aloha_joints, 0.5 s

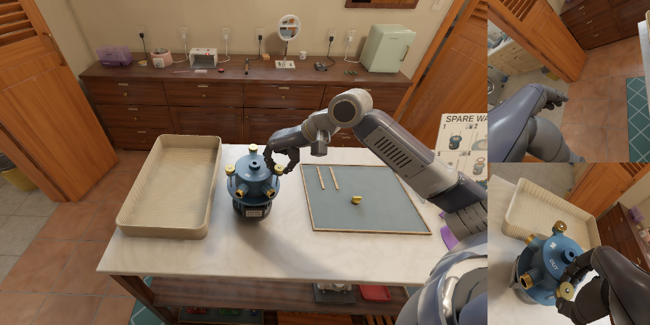R joints 58 73 -71 96 87 -74 -19, 491 -188 204, 0 0 -100, 62 78 0, 19, tips 16 29 124, 24 62 125, 6 63 125, -10 40 62, -21 40 56. L joints 95 86 -58 113 77 -91 32, 378 441 308, 0 0 -100, -94 -35 0, 96, tips 15 12 123, 21 -106 124, 4 -106 125, -13 -107 122, -28 -104 102. Torso joints 629. Base. Head -12 45. Camera 100 -4 638, 70 -15 -70, -21 -98 1
[1.659, 1.502, -1.005, 1.964, 1.337, -1.592, 0.565, 1.00, 0.015, 0.012, 0.123, 0.021, -0.106, 0.124, 0.004, -0.106, 0.125, -0.013, -0.107, 0.122, -0.028, -0.104, 0.102, 1.020, 1.269, -1.244, 1.677, 1.512, -1.299, -0.332, 0.20, 0.016, 0.029, 0.124, 0.024, 0.062, 0.125, 0.006, 0.063, 0.125, -0.010, 0.040, 0.062, -0.021, 0.040, 0.056, 0.629, 0.000, 0.000, 0.000, -0.207, 0.787]

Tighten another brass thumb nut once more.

[1.655, 1.507, -1.003, 1.963, 1.339, -1.595, 0.569, 1.00, 0.015, 0.012, 0.123, 0.021, -0.106, 0.124, 0.004, -0.106, 0.125, -0.013, -0.107, 0.122, -0.028, -0.104, 0.102, 1.034, 1.308, -1.321, 1.873, 1.142, -1.283, 0.408, 0.03, 0.018, 0.052, 0.116, 0.022, 0.051, 0.122, 0.006, 0.050, 0.119, -0.010, 0.041, 0.058, -0.021, 0.041, 0.052, 0.628, 0.000, 0.000, 0.000, -0.208, 0.787]
